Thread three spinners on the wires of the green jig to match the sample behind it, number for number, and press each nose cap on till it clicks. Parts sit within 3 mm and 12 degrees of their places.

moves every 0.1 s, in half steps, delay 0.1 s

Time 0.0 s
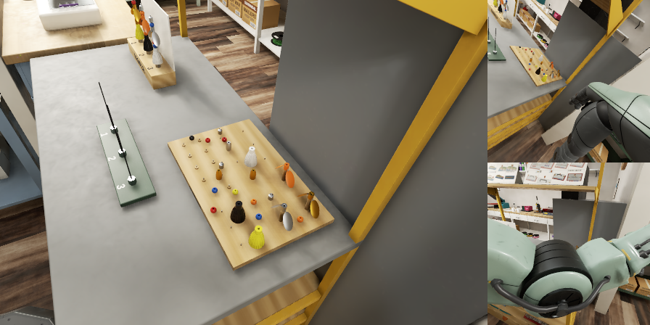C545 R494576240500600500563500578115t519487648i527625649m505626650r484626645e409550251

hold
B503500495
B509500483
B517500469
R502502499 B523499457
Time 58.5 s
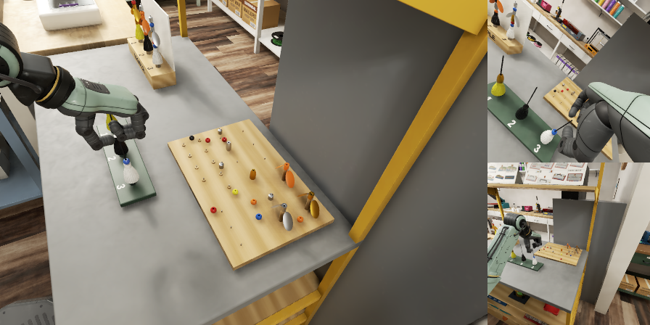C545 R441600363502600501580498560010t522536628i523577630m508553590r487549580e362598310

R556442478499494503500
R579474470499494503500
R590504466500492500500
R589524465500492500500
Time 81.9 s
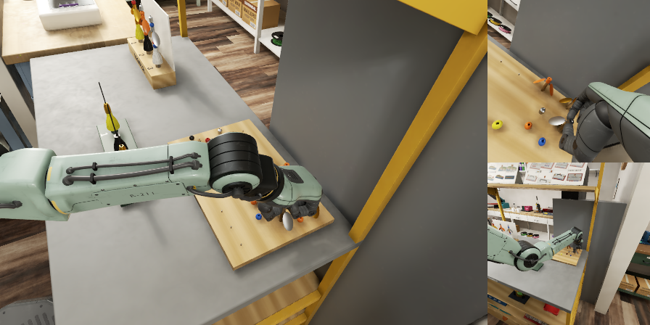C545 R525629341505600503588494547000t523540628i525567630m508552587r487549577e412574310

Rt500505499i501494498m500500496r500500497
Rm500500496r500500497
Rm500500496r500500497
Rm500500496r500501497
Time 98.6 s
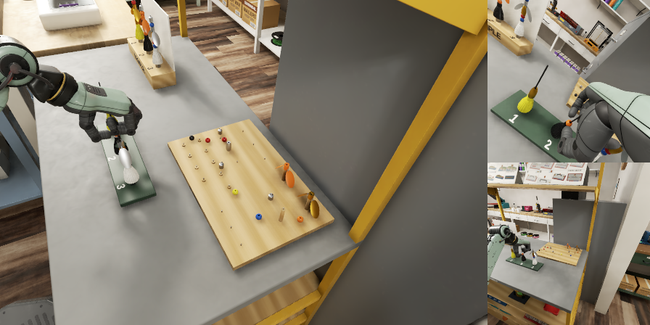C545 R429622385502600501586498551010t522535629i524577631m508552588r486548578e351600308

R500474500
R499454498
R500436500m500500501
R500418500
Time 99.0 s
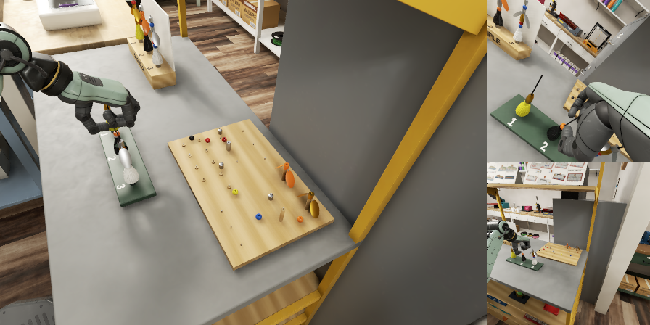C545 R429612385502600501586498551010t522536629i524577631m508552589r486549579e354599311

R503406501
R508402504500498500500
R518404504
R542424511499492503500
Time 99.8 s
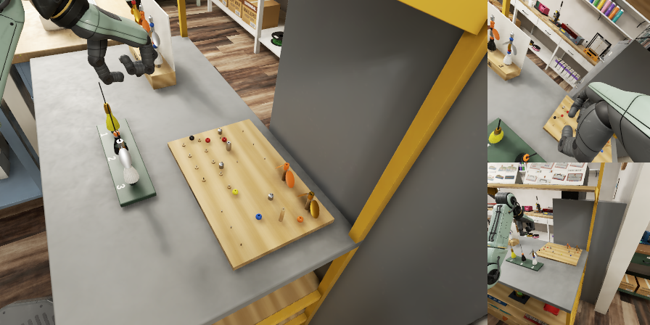C545 R447588391501600501580499560009t522536629i524577631m508552589r486549579e378591329

R582552522501488497500
R577560522501488497500
R577562522501488497500
R577566520501488497500
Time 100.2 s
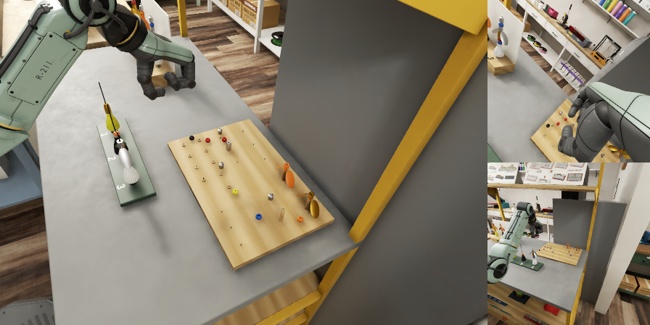C545 R465600396501600500574499568009t522536629i524577631m508552590r486549579e385588329

R575566520503488497500
R573566521503490497500
R571568520501490497500
R565568517501490497500
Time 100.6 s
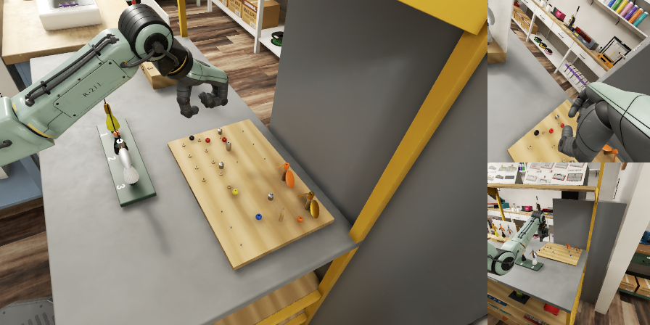C545 R481615400500600501567499574009t522536629i524577631m508552590r486549579e394582331

R558566516503492497500
R543560513503494497500
R525552506501496497500
R511538502
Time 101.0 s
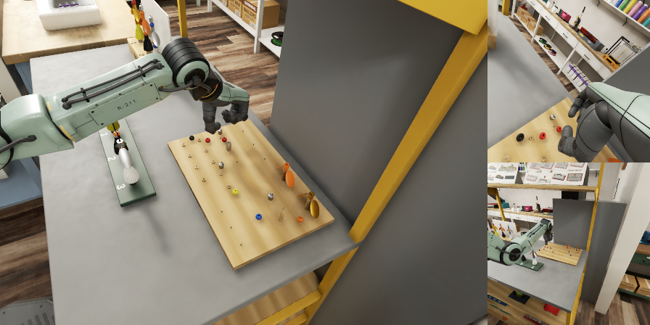C545 R491628403500600501563499578009t522536629i524577631m508552590r486549579e401577333

R503526501
R498514501
hold
hold
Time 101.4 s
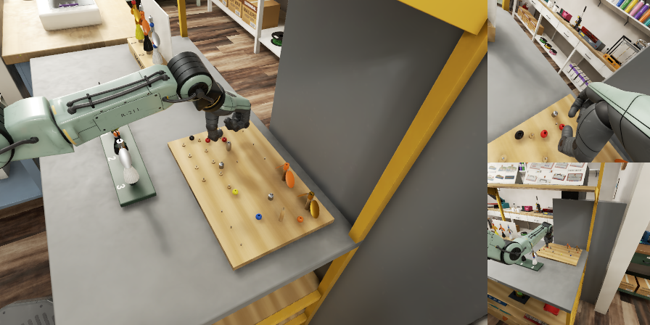C545 R492631403501600501563498578009t522536629i524577631m508552590r486549579e401577333

hold
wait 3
R502508499
R502518499
R500526500
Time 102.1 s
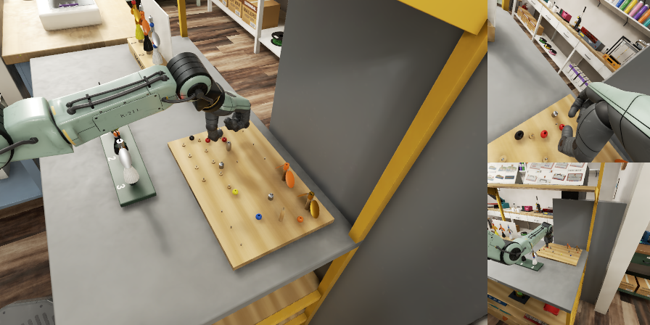C545 R492632403501600501563498578009t522536629i524577631m508552590r486549579e401577333

R500530500
R500526500
R500518500t500501500i500498500
R500510500t500504500i500495500
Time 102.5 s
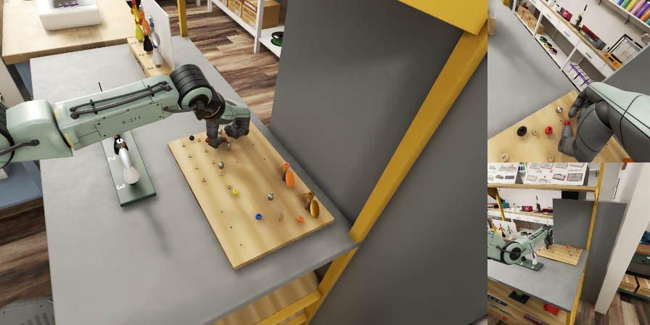C545 R492639403501600501563498578009t522536629i524577631m508552590r486549579e401577333

R500504500i500495500
Ri501495500
Ri501495500
Rt500501500i501495500
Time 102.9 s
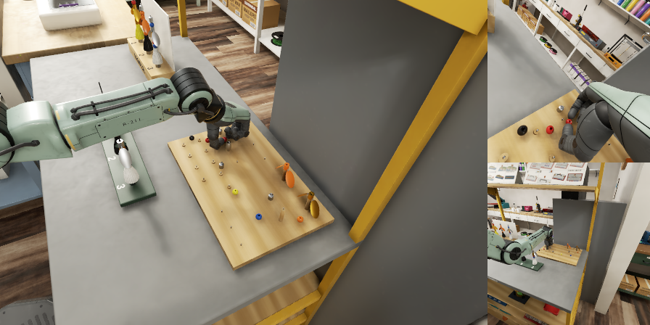C545 R492639403502600502563498577003t523540629i524572631m508552590r486549579e401577333

Rt500503500i500495500
Rt500499500i499500500
Rt500502499i500498499m500500499
Rt500504497i501496497m500500496r500500497
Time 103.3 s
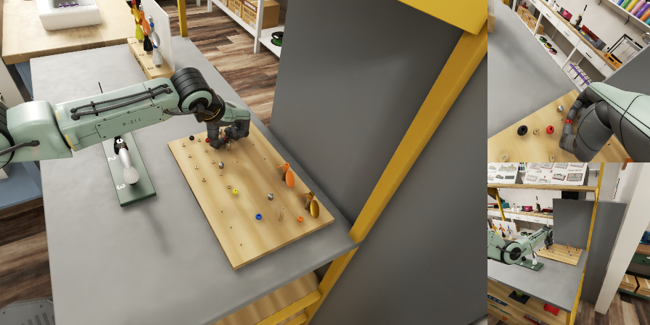C545 R492639403501600502563498577001t522540629i524569631m508552589r486549579e401577333

R499494498t500506497i501494497
R499480498t501505497m500500496r500500496
R498458501t501506498i501494498m500500496r500500497
R492442501m500500496r500500497
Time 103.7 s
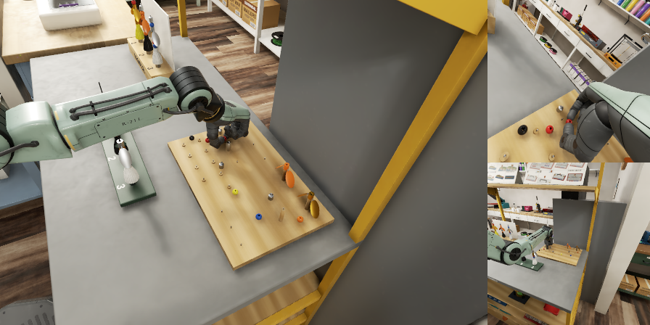C545 R492634403502600502563498577000t522542628i525568630m508553584r486549575e401578333

R473430503500498500500m500500496r500500497
R453424504t501507497m500500496r500501497
R434428504
R420436507499498503500i501494497m500500497r500501497
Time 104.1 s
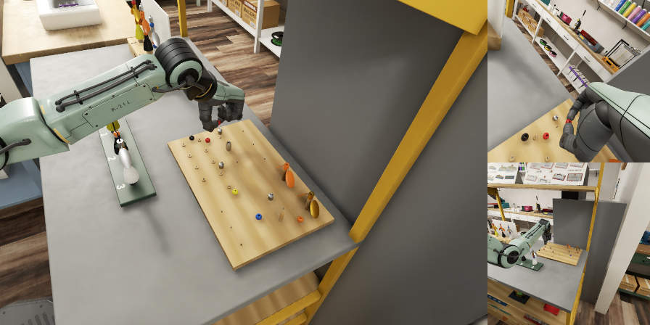C545 R485620403503600502563497578000t522542628i525567630m508553580r486549572e394582332

R412446508
R409452506499498503500m500501498r500501497
R407456507499496503500
R405458508
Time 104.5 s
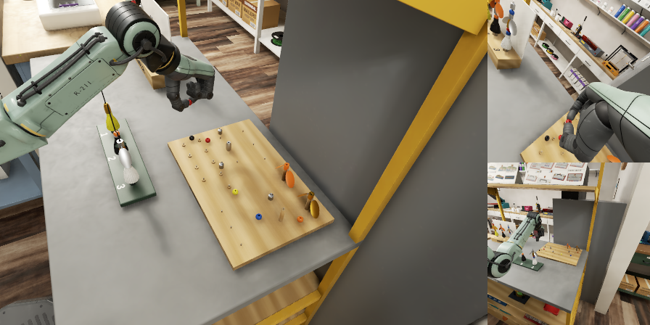C545 R463607405502600502561497579000t523542628i525567630m508553577r486551568e384588330

R403460508
R403462508499498503500
R403464507
R401468507499496503500
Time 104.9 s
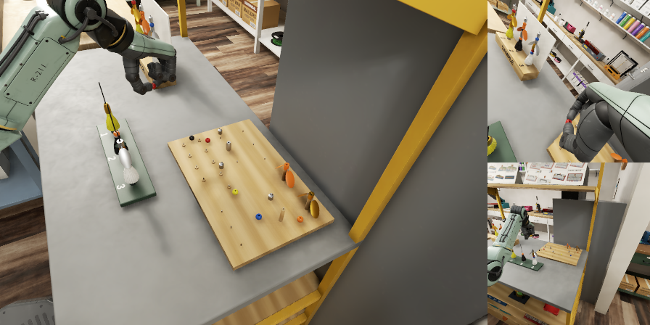C545 R441598406502600502561497579000t523542628i525567630m508554577r486551568e375592330

R403474508
R409482506
R422498506499498503500
R441510506
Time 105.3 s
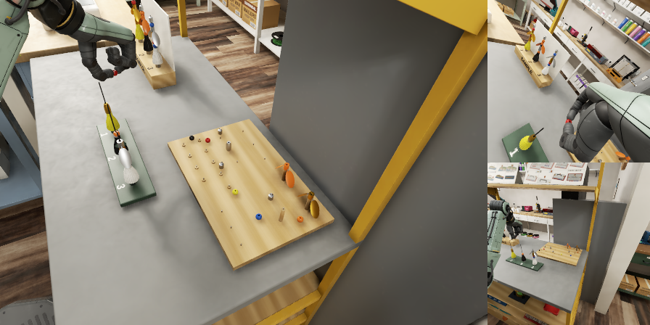C545 R422595407502600502560497580000t523542628i525567630m508554577r486551568e366594328

R465518504
R487520500
R497514499
R500504500501498502500
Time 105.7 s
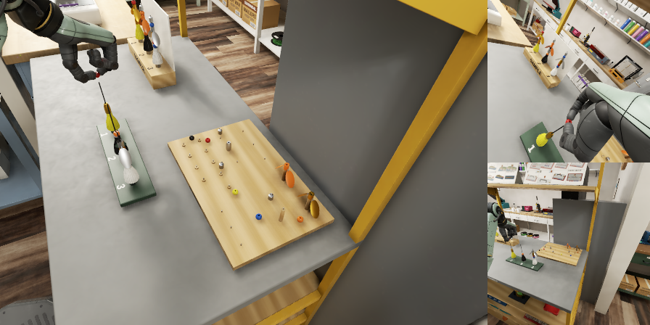C545 R417598407502600501559498581000t523542628i525567630m508554577r486551568e363596326

hold
hold
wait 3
R500502500
R498506501
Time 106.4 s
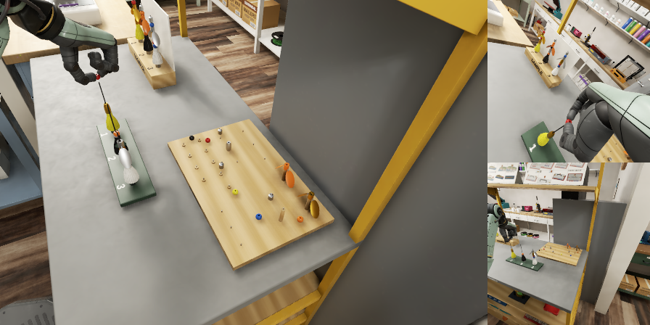C545 R417598408501600502559498581000t523542628i525567630m508554577r486551568e363596326

R498510501
R500512500
R500514500
R500516500
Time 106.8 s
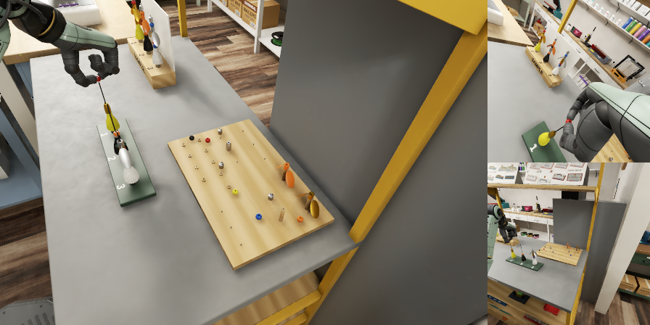C545 R417601408501600502559498581000t523542628i525567630m508554577r486551568e362596324

R500524500
R500536500
R500544500
R500546500t500504499i501495498m500500499r500501499
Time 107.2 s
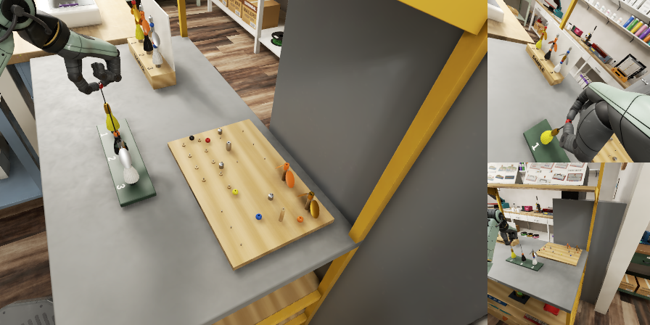C545 R417607408501600502559498581000t523542628i525567630m508554577r486551568e360597321

R500538500t500502499i500498499m500500499r500501500
R500528500t500499500i500501500m500500501r500499500
R500516500m500500501r500499501
R500508500t500499500i500501500
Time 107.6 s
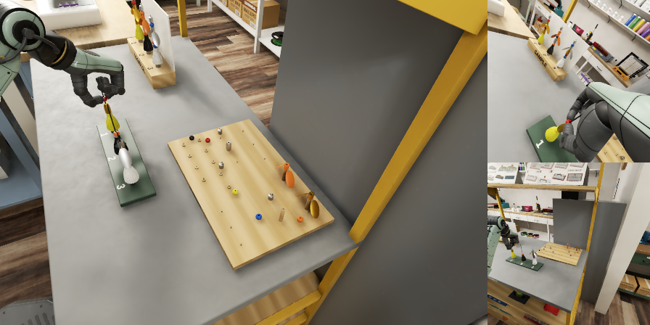C545 R417615408501600502559498581002t522540629i524569631m508554577r486550568e358598318

Ri500501500
Rt500497499i499503499
Rt500493501i499508499m500499504r500499503
Rt500494500i499507500m500500507r500499506
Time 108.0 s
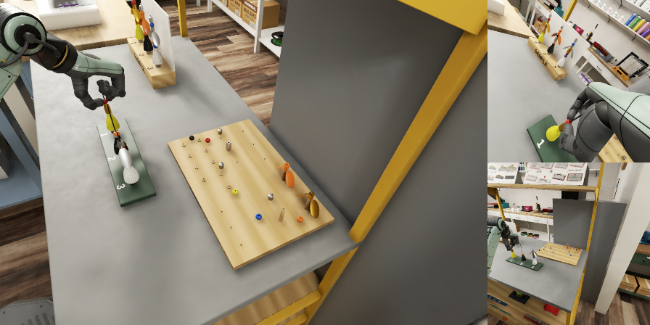C545 R417615408501600502559498581005t522539628i524571630m508554577r486550568e357598318

Rt500498500m500499509r500499507
R500498500t500501500m500500507r500499507
R500486500t500502500m500500505r500499505
R500472500m500500503
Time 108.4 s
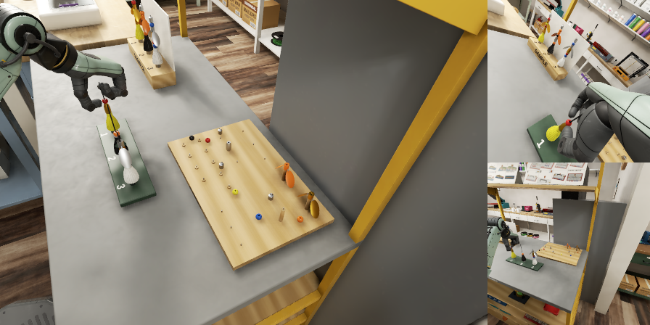C545 R417614408501600502559498581010t522535629i523577630m508553587r486548578e358598319

R500450500r500500502
R500430500
R506412498500502500500m500500501
R514404497
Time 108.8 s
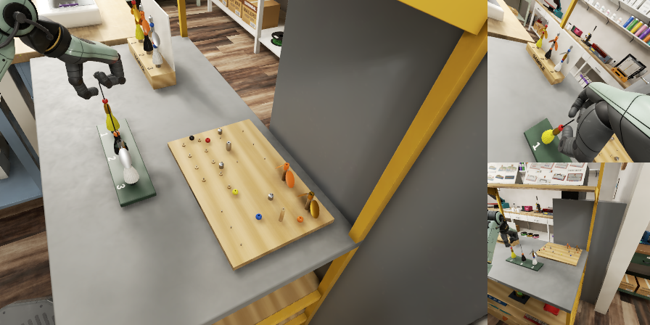C545 R418599408501600502559497581009t522536629i523577630m508552589r486548580e362596325

R534410494500504500500
R558424490498508501500
R582458486498510501500
R596492483500512500500
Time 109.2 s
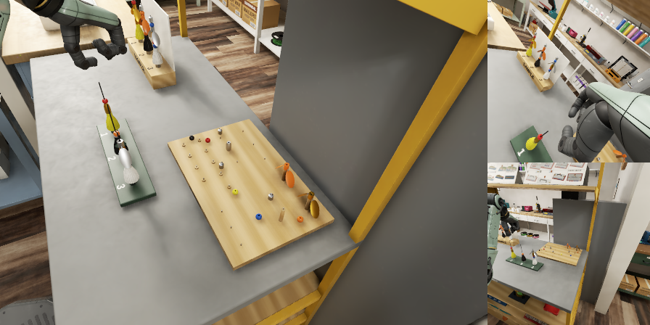C545 R430584406501600502563497577009t522536629i523577630m508552590r486548580e374590334

R600516482502512499500
R600528482501512497500
R595540481501514497500
R592544485501514497500
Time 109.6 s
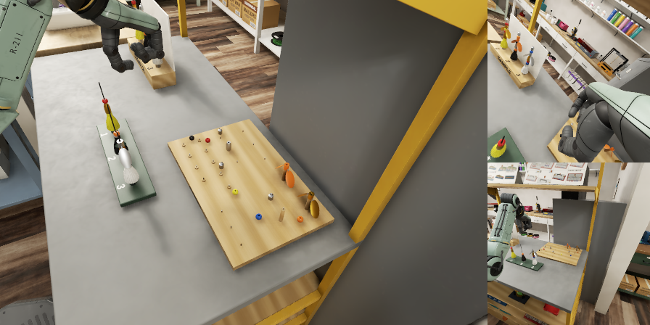C545 R451590402501600502570497571009t522536629i523577630m508552590r486548580e382588333

R592548485501512496500
R591552483502512495500
R588554484503512497500
R586556485503512497500
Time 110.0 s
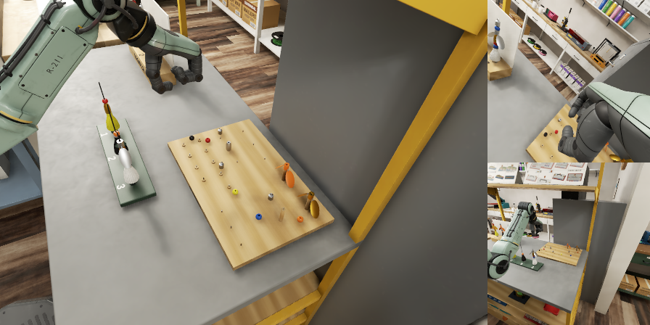C545 R469599399502600503576496565009t522536629i523577630m508552590r486549580e388586331

R584560485501512496500
R580564487501512496500
R570568488501510496500
R559574488501508496500
